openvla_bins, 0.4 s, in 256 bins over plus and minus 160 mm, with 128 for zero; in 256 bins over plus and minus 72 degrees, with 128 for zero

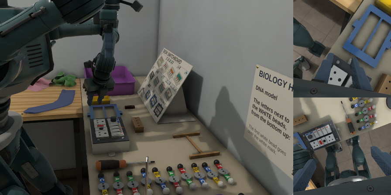R -114 -145 866, -4 94 35, 9 35 -93, 110. L -212 15 1154, -31 66 68, 82 -18 54, 34. Base. Camera 562, 4 -94 -35

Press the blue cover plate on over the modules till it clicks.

128 128 128 128 128 128 255 128 128 128 128 128 128 80 98 108 144
